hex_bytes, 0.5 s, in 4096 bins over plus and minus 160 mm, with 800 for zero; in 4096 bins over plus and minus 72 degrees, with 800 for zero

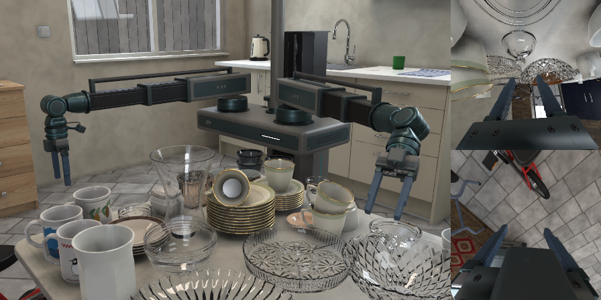R -533 460 1299, 0 100 0, -65 0 76, 80. L 316 353 789, -45 59 -67, 83 -1 -56, 46. Camera 1192, 0 27 96, 100 1 0

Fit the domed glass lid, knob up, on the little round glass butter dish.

80080080080080080000080F7977F48008008006E1
